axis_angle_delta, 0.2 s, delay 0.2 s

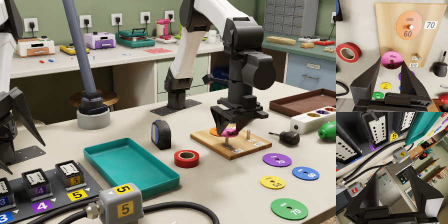R 291 -326 110, 79 31 -54, -5 90 43, 75. L 399 157 60, 0 0 -100, 36 93 0, 53. Camera 934 -550 422, -69 64 -34, 68 73 0

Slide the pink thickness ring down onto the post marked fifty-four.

left position: -0.2 -0.3 -0.9; rotation: -0.38 -0.88 -0.30 0.1; gripper: 4.9
